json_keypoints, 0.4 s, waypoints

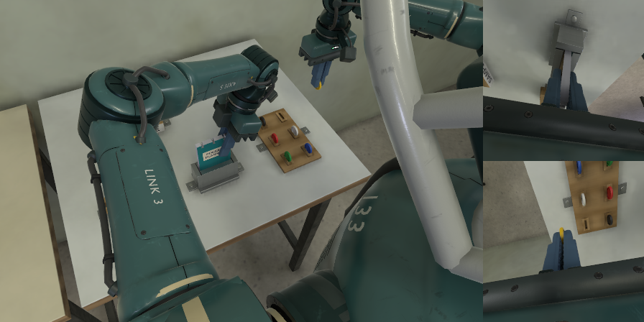R 526 -242 955, 0 2 -100, 1 100 2, 4. L 481 31 901, 0 36 -93, -100 1 0, 10. Base. Camera 53 215 1492, 52 -28 -81, -46 -89 2
{"right": {"points": [526.4, -244.1, 1075.2, 526.2, -253.7, 955.0, 526.5, -230.1, 955.5]}, "left": {"points": [481.3, -12.5, 1012.9, 466.6, 31.3, 901.1, 496.2, 31.1, 901.1]}, "base": [0.0, 0.0, 0.000]}

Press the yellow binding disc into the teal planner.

{"right": {"points": [526.2, -244.1, 1075.2, 526.1, -251.8, 955.1, 526.4, -231.9, 955.4]}, "left": {"points": [481.0, -12.3, 1008.9, 471.0, 31.5, 897.1, 491.4, 31.3, 897.1]}}
